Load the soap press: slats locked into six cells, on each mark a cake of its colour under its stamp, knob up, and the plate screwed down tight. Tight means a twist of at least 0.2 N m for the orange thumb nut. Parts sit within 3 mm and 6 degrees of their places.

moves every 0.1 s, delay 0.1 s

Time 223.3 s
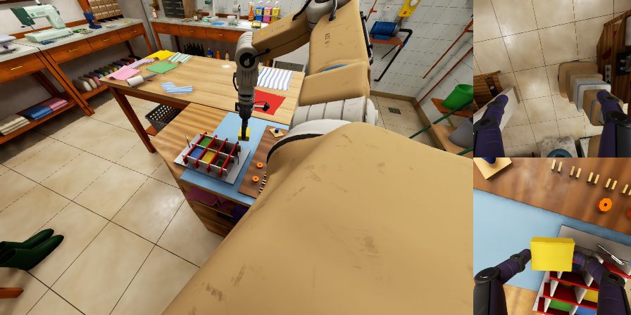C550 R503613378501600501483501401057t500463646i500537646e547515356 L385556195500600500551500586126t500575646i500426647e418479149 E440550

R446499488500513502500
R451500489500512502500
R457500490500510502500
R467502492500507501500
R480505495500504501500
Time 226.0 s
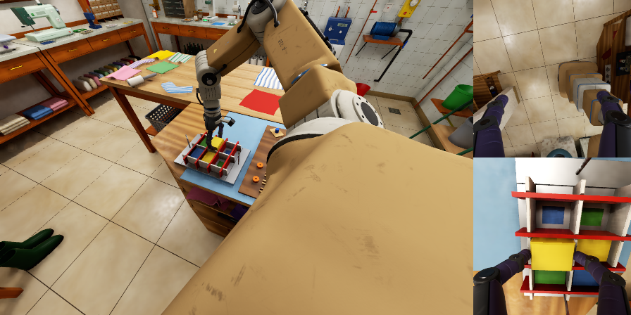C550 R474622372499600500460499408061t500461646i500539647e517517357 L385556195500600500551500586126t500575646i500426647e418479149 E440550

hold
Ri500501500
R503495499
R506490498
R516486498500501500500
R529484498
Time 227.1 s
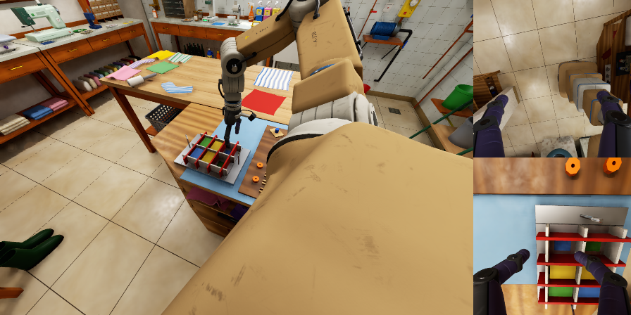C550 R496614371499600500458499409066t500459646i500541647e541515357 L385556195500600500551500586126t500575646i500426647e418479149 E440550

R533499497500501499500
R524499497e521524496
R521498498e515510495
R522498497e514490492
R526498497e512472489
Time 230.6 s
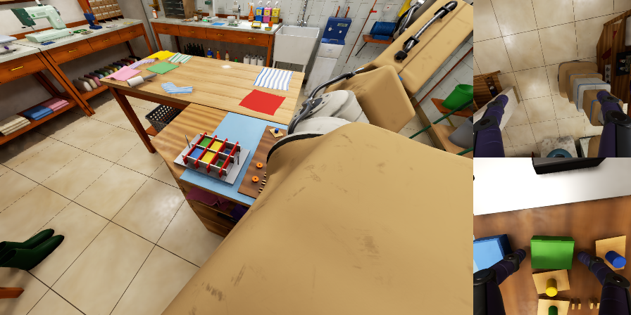C550 R594631363500600500455500411076t500453646i500546647e583514332 L384556195500600500551500586126t500575646i500426647e417479149 E440550

R500499499
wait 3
Rt500505500i500496500
hold
Rt500505500i500495500
Rt500505500i500495500
Rt500505500i500495500
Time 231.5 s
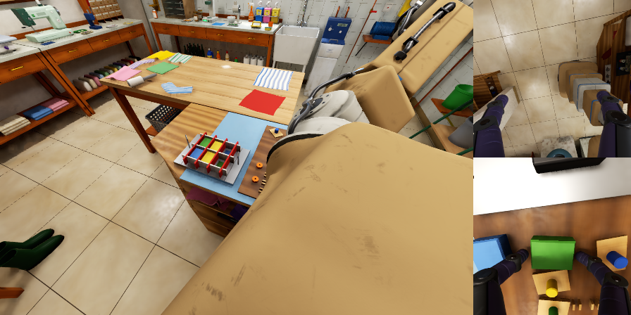C550 R594631363500600500455500411068t500458646i500542647e583514332 L384556195500600500551500586126t500575646i500426647e417480149 E440550

Rt500505500i500495500
Rt500505500i500495500
Rt500502500i500497500
Rt500507499i500489498
Rt500512498i500481496
R500495499t500514497i500479495
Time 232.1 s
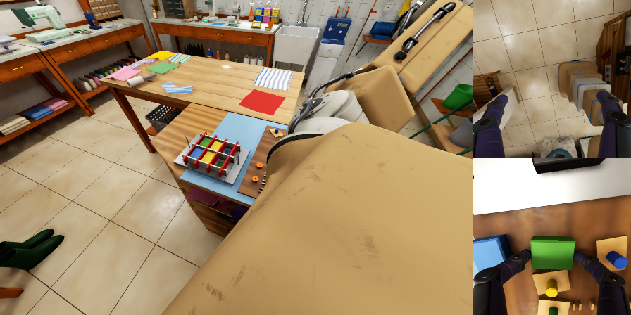C550 R594631363500600500455500411059t500462646i500538647e583514332 L384556195500600500551500586126t500575646i500426647e417479149 E440550

R500489499t500515497i500478496
R500479498
R499467497e499478487
R495458497e497472483
R490454497
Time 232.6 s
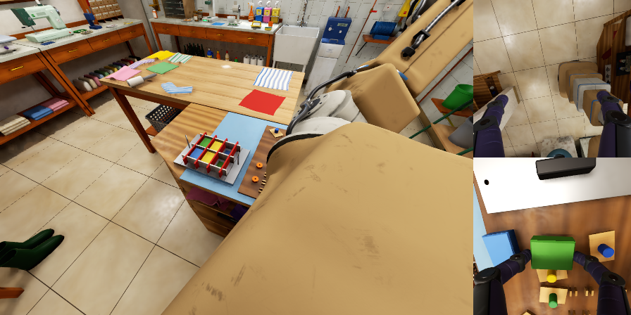C550 R593622363500600500455500411057t500463646i500537647e582508329 L384556195500600500551500586126t500575646i500426647e417479149 E440550

R481458497
R470463496
R459472495
R451486494499499501500
R446495495
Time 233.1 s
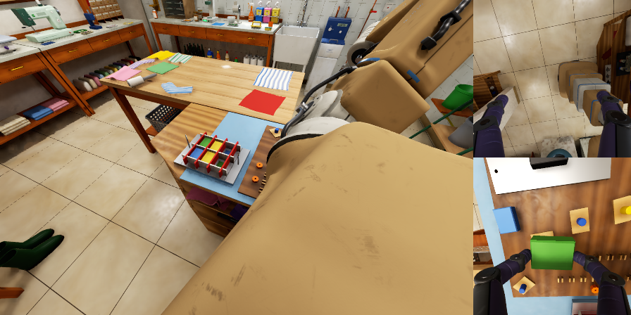C550 R579604362500600500455500411057t500463646i500537647e577493322 L384556195500600500551500586126t500575646i500426647e417479149 E440550

R443498498
R444499502500499500500
R445499505
R444499506500499501500
R444498506
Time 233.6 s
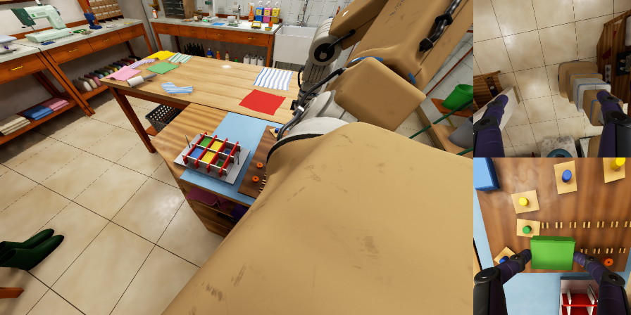C550 R550603363501600500457500410057t500463646i500537647e571492329 L385556195500600500551500586126t500575646i500426647e417479149 E440550

R445498502
R445498499500499501500
R443498495
R444498493
R445498490e464507521
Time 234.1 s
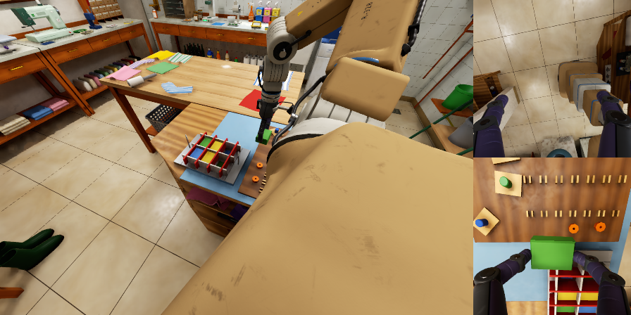C550 R521603364500600499458500409057t500463646i500537647e560497342 L385556195500600500551500586126t500575646i500426647e418479149 E440550

R444498487500499501500e457502517
R446498483
R447498480500499501500
R450502478
R455509478500498501500
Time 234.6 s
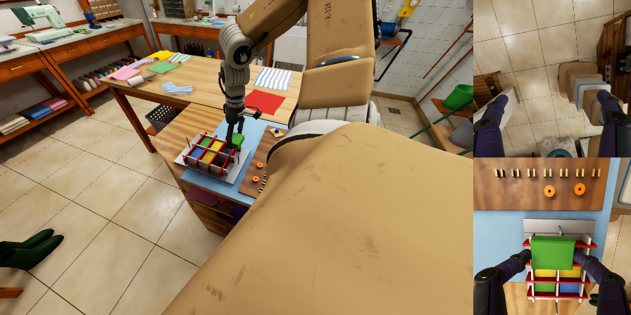C550 R493604357501600500458500409057t500463646i500537647e538498350 L385556195500600500551500586126t500575646i500426647e418479149 E440550

R464517481e460513506
R476524487e471520509
R487525493
R495520498
R499512499
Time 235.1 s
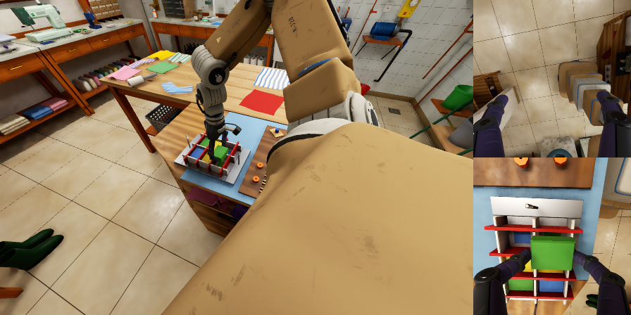C550 R480615350501600500460500409057t500463646i500537647e519504352 L385556195500600500551500586126t500575646i500426647e418479149 E440550

R500504499
R501499499500500501500
hold
hold
R501500499t500512498i500483497
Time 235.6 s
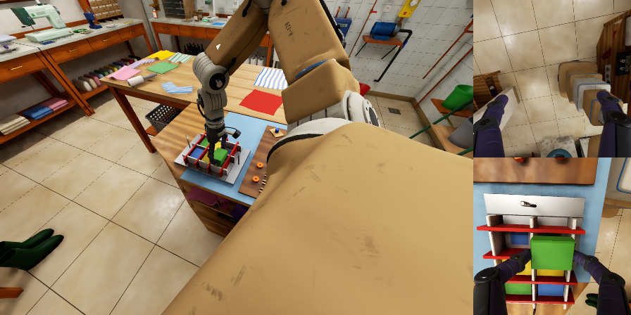C550 R479617350500600499460499409057t500463646i500537647e518506353 L385556195500600500551500586126t500575646i500426647e418479149 E440550

R502502499t500510499i500486498
R502504499t500507499i500490499
R502504499i500491499
R501504499t500506499i500492499
R501504499i500492499
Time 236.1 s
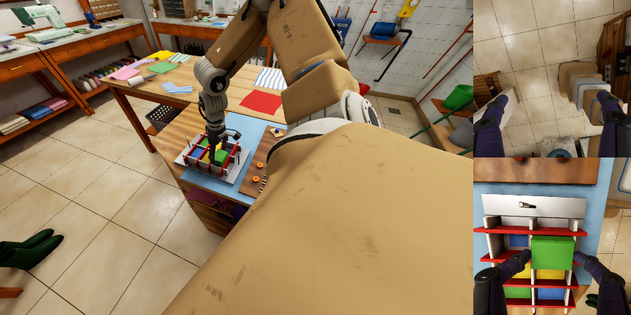C550 R480619350500600499460499409058t500463646i500538647e517507354 L385556195500600500551500586126t500575646i500426647e418479149 E440550

R501504499t500505499i500493499
R501503499
R501502499
Ri500493499
hold
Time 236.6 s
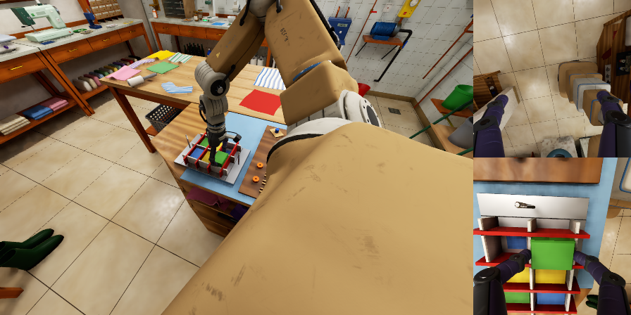C550 R480622350500600499460499408059t500463646i500538647e516509354 L385556195500600500551500586126t500575646i500426647e418479149 E440550

hold
R500499499t500503500i500496500
Rt500501500i500499500
Rt500498500i500501500
Rt500497500i500503500
hold
Rt500498500
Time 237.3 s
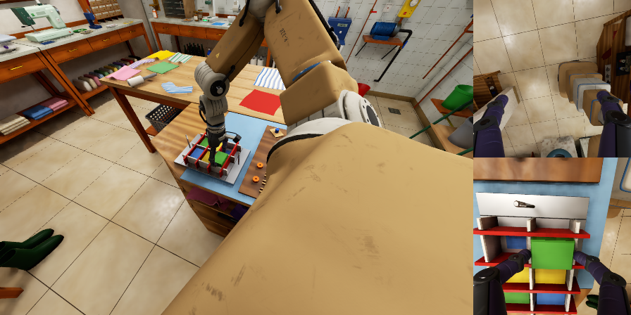C550 R480622350500600499460499408062t500461646i500540647e516509355 L385556195500600500551500586126t500575646i500426647e418479149 E440550

R501496500
R502490500
R504482500
R510472503
R520466508500499500500
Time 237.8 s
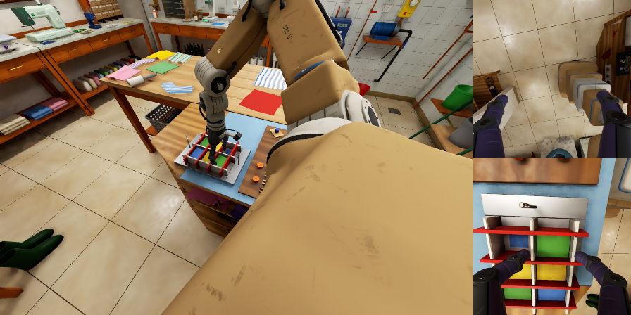C550 R480618350499600500460499409066t500459646i500541647e518507354 L385556195500600500551500586126t500575646i500426647e418479149 E440550

R534471515
R546480520500499500500
R553490522500498500500
R556497521501498499500
R557499518501498498500e547506489
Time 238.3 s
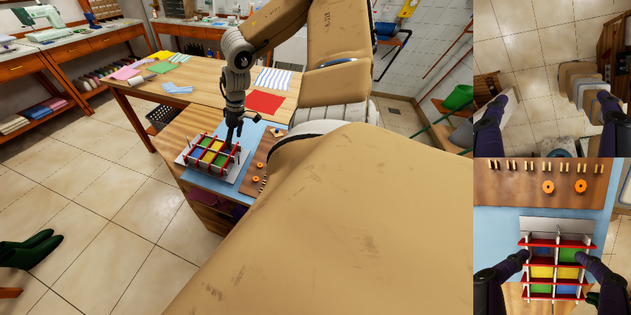C550 R498606358498600499461499408066t500459646i500541647e543504352 L385556195500600500551500586126t500575646i500426647e418479149 E440550

R558499514501498498500e540497483
R560499511500498499500e535489478
R559499509500498499500
R560498509501498499500
R559498509501498499500
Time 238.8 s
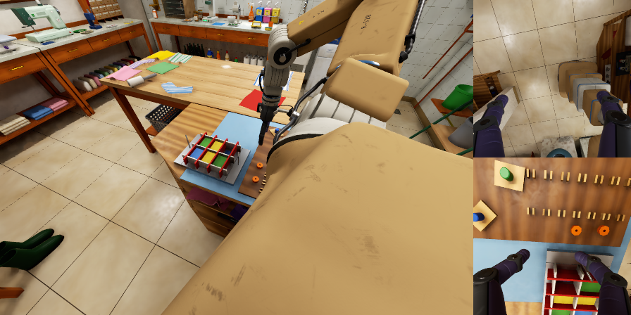C550 R527607366498600499465498406066t500459646i500541647e565503342 L385556195500600500551500586126t500575646i500426647e417480149 E440550

R560498511
R557498512500498499500
R557498514
R557498515501498499500
R557499515501498499500
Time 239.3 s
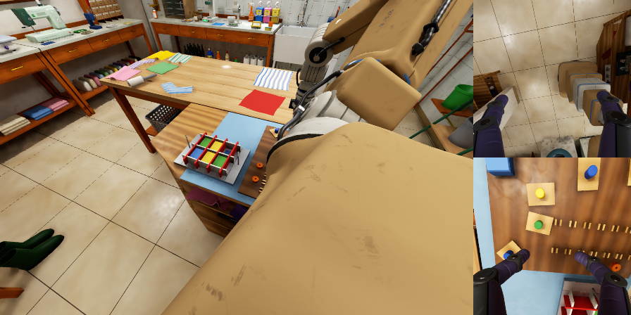C550 R557607372499600499468499405066t500459646i500541647e572499333 L385556195500600500551500586126t500575646i500426647e417480149 E440550

R556499514
R556498515501498499500
R555500515
R552505514501498499500
R547512512
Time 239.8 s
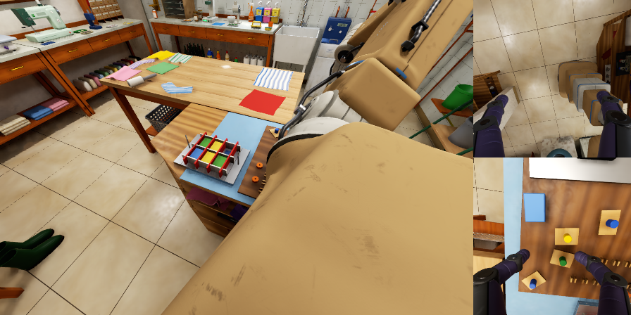C550 R586607380499600500472499404066t500459646i500541647e575503334 L385556195500600500551500586126t500575646i500426647e417480149 E440550

R535520509
R522525505501499500500
R511523502
R504516500
R501507499
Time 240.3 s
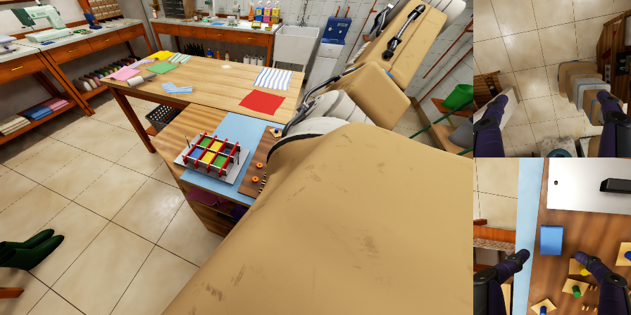C550 R602618385498600500474499403066t500459646i500541647e577516340 L384556195500600500551500586126t500575646i500426647e417480149 E440550

hold
hold
R500499499
R500501499t500501500i500498500
R500506499t500505500i500492499
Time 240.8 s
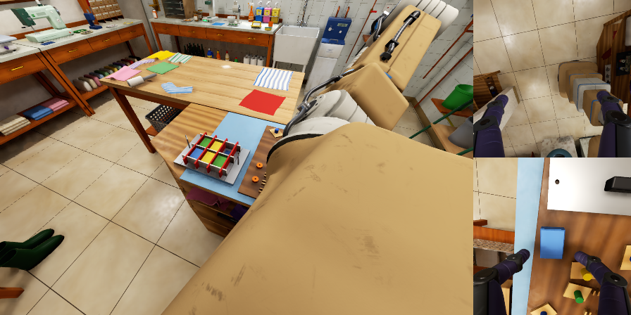C550 R602620385499600500474500404066t500459646i500541647e577518340 L384556195500600500551500586126t500575646i500426647e417480149 E440550

R500512499t500501500i500499500
R499520499t500501500i500499500
R499523499
R500519499
R500511499500500499500
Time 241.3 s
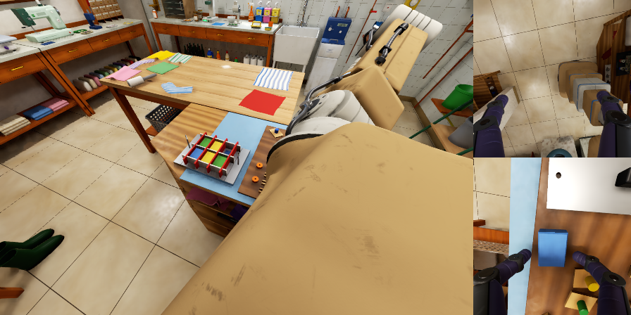C550 R602628385499600500474500404061t500461646i500538647e577524342 L384556195500600500551500586126t500575646i500426647e417480149 E440550

R500504499
hold
hold
Rt500502500i500498500
Rt500505500i500495500
hold
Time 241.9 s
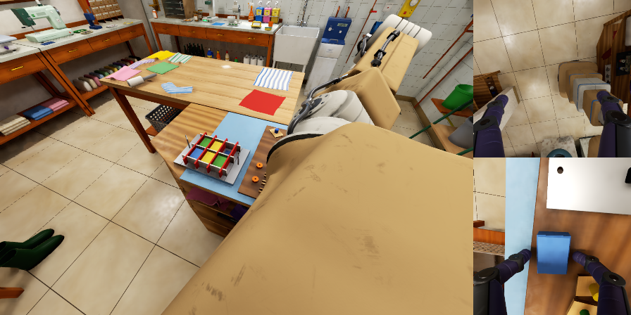C550 R602631385500600500474500404059t500462646i500538647e576527343 L384556195500600500551500586126t500575646i500426647e417480149 E440550

Rt500505500i500495500
Rt500505500i500495500
Rt500505500i500495500
Rt500505500i500495500
Rt500505500i500499500
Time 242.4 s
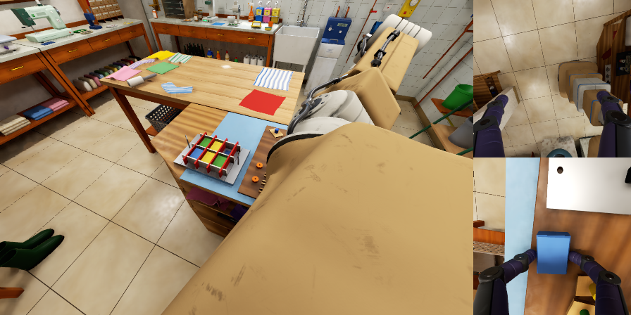C550 R602631385500600500474500404045t500470646i500531647e576527343 L384556195500600500551500586126t500575646i500426647e417480149 E440550

Rt500503499i500494498
Rt500508498i500486497
Rt500512496i500479494
R500494498t500513496i500479494
R500487498t500514496i500479494
R498475498500499500500
R493464498500497500500
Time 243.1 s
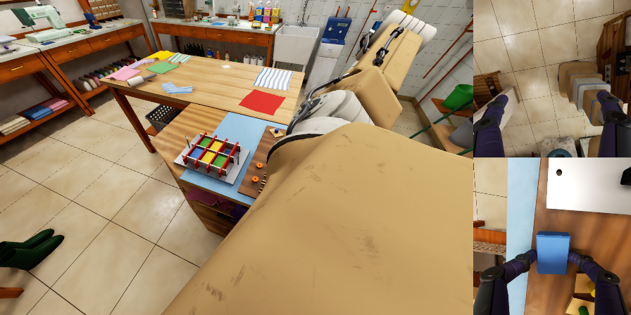C550 R602628385500600500474500403041t500471646i500529646e577525342 L384556195500600500551500586126t500575646i500426647e417480149 E440550

R480464495500493500500
R466472493500488501500
R455481491500484501500
R448487490500482501500
R444492489499480501500
